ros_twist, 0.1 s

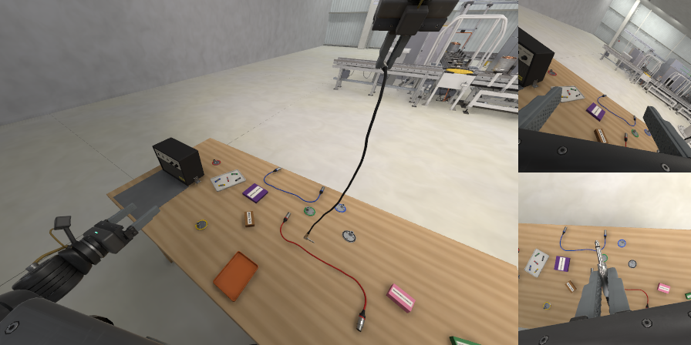R 667 -142 691, 42 -3 -91, -9 -100 0, 10. L 366 428 348, 98 -17 -7, -13 -93 34, 110. Base. Camera 132 21 765, 74 19 -65, 24 -97 0

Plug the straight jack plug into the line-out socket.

right_twist: {linear: {x: 0.000, y: 0.000, z: 0.000}, angular: {x: 0.00, y: 0.00, z: 0.00}}
right_gripper: {position: 0.000}
left_twist: {linear: {x: 0.000, y: 0.000, z: 0.000}, angular: {x: 0.00, y: 0.00, z: 0.00}}
left_gripper: {position: 0.110}
cmd_vel: {linear: {x: 0.000, y: 0.000}, angular: {z: 0.00}}
